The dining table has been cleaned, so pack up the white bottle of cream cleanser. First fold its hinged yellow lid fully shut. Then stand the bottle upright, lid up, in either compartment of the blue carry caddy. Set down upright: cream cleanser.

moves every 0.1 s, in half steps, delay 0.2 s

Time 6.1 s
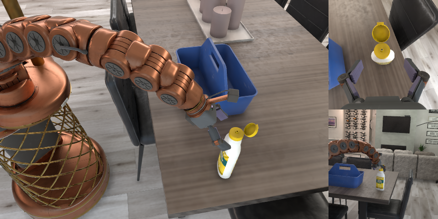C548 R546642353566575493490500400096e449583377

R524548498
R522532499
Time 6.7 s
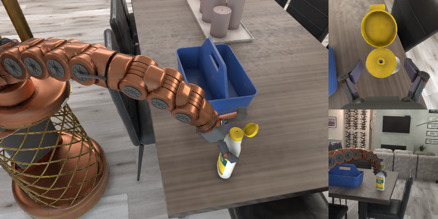C548 R554654353566575494491501400096e455596374

hold
hold
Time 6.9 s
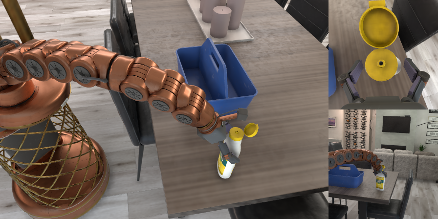C548 R554654352567574494491500400096e455596374

R500500500500498500460
R500500500500498500460
R500500500500500500460
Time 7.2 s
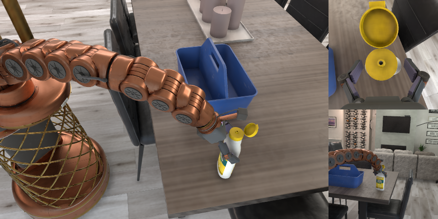C548 R554654352567574494491500400096e455596373

R500498500500500500460
R500500500500500500460
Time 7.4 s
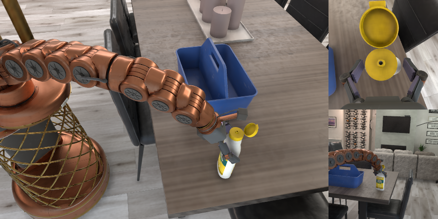C548 R554654352567574495492500400086e455596373

R500500500500500500490
R500500500500500500490
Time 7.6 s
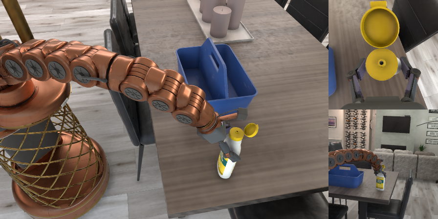C548 R554654353567574495492500400078e455596373

R500500500500500500490
R497494501
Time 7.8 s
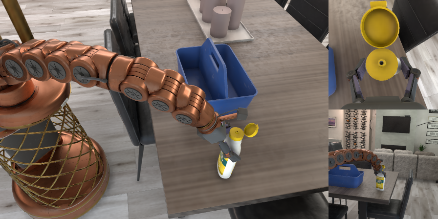C548 R554654353567574495491500400078e455596373

R491480507
R479468516500496500500
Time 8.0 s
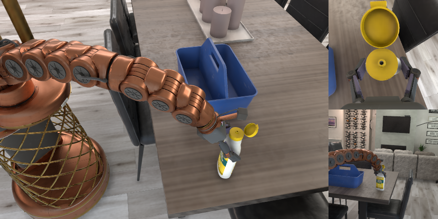C548 R553654353567574495491500400078e455596374

R458466531500486500500
R443474541500476500500
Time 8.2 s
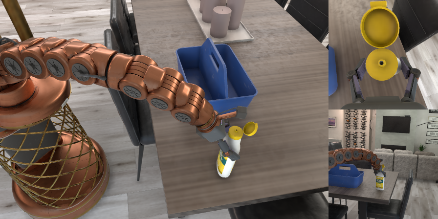C548 R552651354567574495492500400078e453592375

R433482546500470500500e454446519
R432492548502468501500e457454521
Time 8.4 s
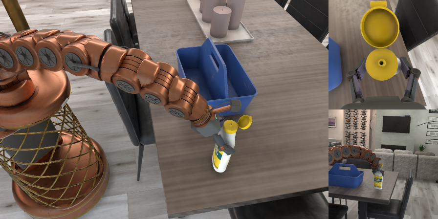C548 R548650357567574498498500400078e451589376

R430496552502468501500e462466521
R431496550499468502500e463470527
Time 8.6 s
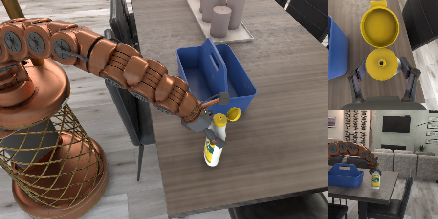C548 R539649364567574508511500401078e444582379

R434498549499468502500e471472525
R441504544502472501500e479476520
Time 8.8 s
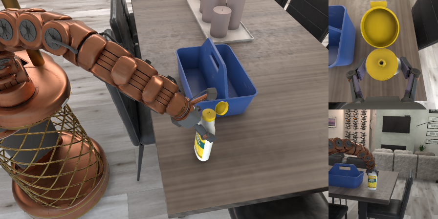C548 R531649369565574515522500402078e440578383

R457514530502482501500
R474520520500492500500
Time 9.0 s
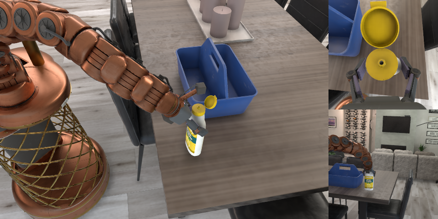C548 R525650373563574521532500405078e438576385

R487522511
R497516505500498500500
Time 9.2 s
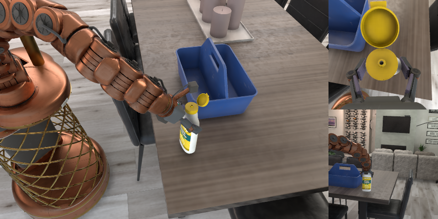C548 R522652375563574523535500406078e437576387

R500506500
hold
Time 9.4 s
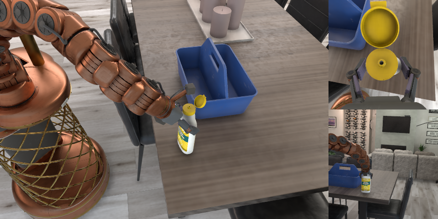C548 R521654376563574524535500406078e437577387

hold
R500500500500500500517
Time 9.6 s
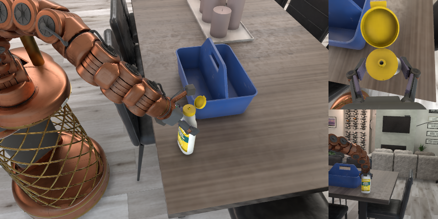C548 R521654376563574524536500407078e437577387

hold
hold
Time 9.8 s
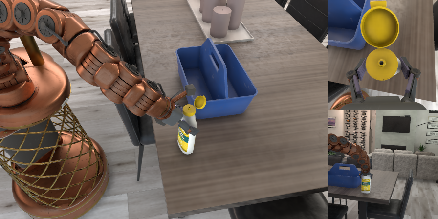C548 R522654376563574524535500407080e437577387

hold
hold
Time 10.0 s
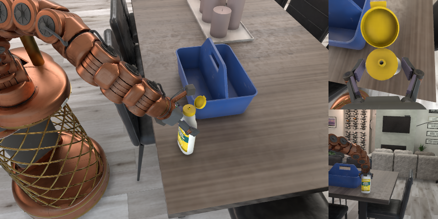C548 R521654376563574524536500407093e437577387

R496486500
R490466497
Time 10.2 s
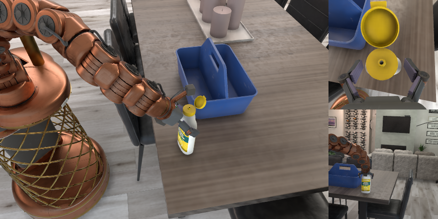C548 R521654376563574524536500407095e437577387

R484440495499500502500
R479422497498500503500
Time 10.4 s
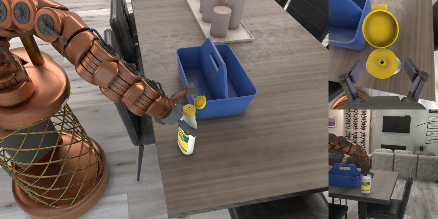C548 R521651376563574524535500406095e436575387

R471412502489504510500
R465416507482506519500
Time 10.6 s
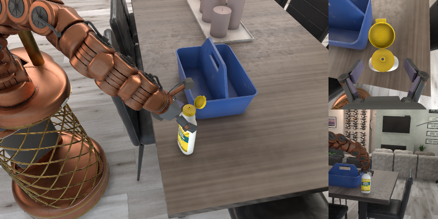C548 R518643375562575523535500406095e433570389

R462422513476508525500
R460426509475510527500
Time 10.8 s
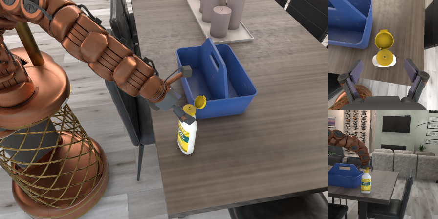C548 R515634376558580517533496406095e430564395

R467440508480508523500
R474456505485506517500
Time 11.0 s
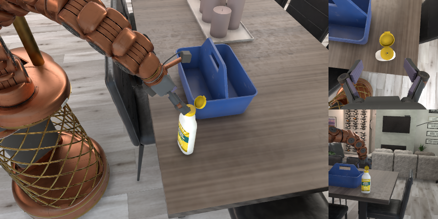C548 R511626377551586507531490405095e428559402

R485478502492504509500
hold
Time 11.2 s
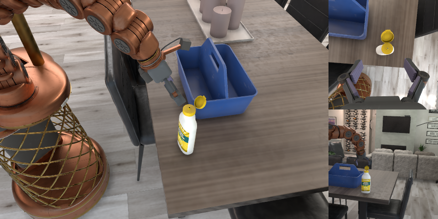C548 R508621378545589501529486405095e427557405

hold
hold
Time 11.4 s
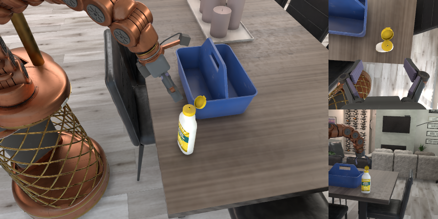C548 R507620378544590499528485405095e427556406

hold
hold
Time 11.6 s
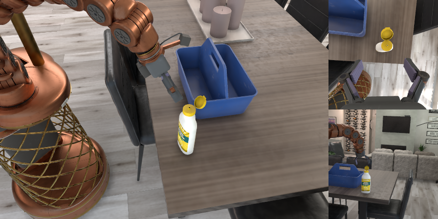C548 R507620378544590499528485405095e427556406

R517498503500500500460
R531500507500500500460
R543504507502500501460
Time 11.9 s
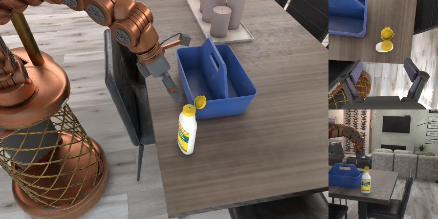C548 R508620378544590499528485405095e427557405

R546504509502498501460
R547504507500498500460
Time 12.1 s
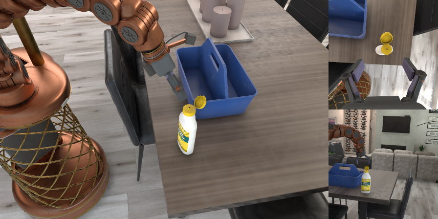C548 R513620379543590499528485405083e430559401

R549502508501500498460
R549504508501500498460
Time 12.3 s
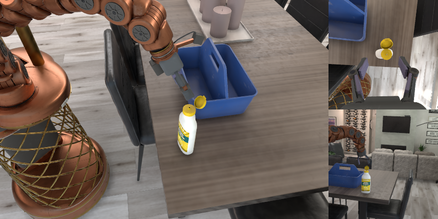C548 R518620380543590499529485406065e433562395

R549502508501500498460
R549504508501500498460
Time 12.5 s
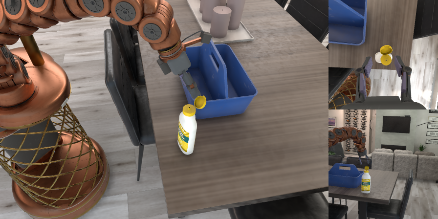C548 R523620381543590499529485405047e437566391

R548510505501500498462
R544522505
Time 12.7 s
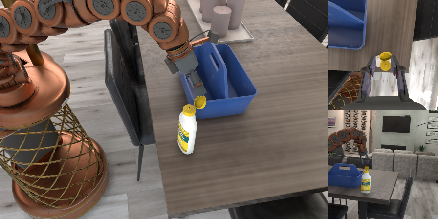C548 R528621382543590499529485405028e442570389

R537532504
R528538500
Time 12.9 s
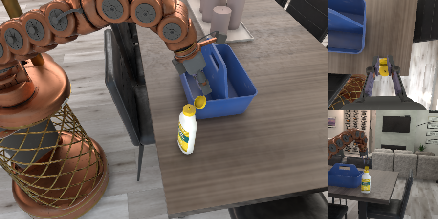C548 R532623382543590499529485405010e447574388

R521542501
R514540496e509512505
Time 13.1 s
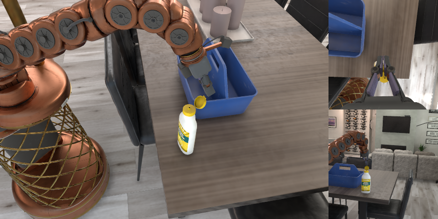C548 R535626383543590499529485405000e450578388

R508532498e506504506
R498516496
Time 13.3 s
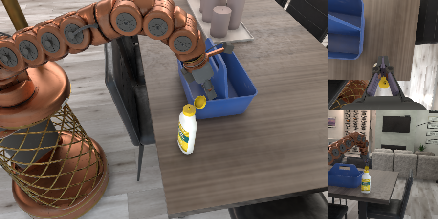C548 R537631382543590499529485405000e451580388

R490504494
R487490495
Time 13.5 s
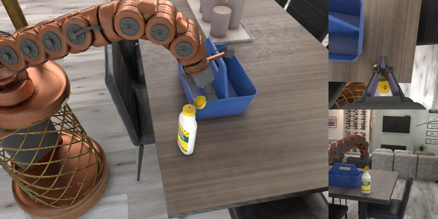C548 R537633382543590499529485405000e451580388

R486486496
R487484495
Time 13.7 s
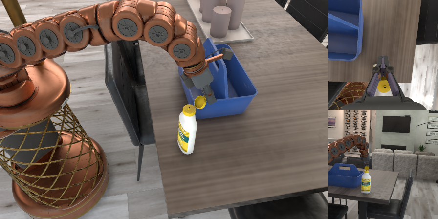C548 R536633381544590499529485405000e449578388

R485482494
R482482494
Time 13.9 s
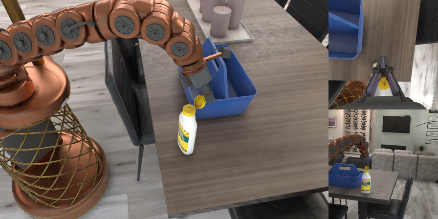C548 R535631381544590499529485405000e448576388

R477482491
R474484489
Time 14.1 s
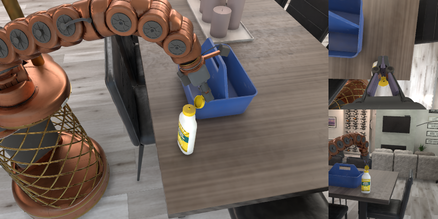C548 R533629380544590499529485406000e446574389

R474484489
R473488491
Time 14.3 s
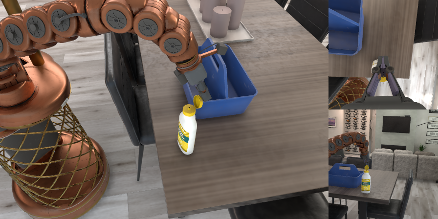C548 R530627379544590499529485405000e444571389

R473498491
R475500492
